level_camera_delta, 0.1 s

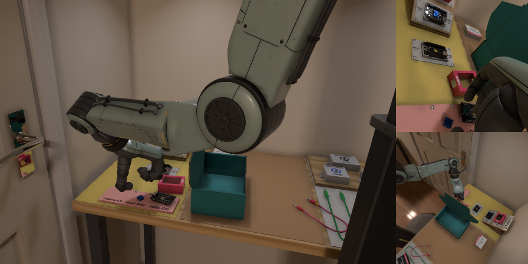R -136 420 660, 0 100 0, 75 0 66, 29, tips 21 23 131, 22 89 132, 8 53 89, -13 48 79. Base. Camera 472, 1 37 93, 100 -4 0

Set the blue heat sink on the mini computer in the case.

R500508500500501500487t501510498i501490499m500500501r500500500 B500500500
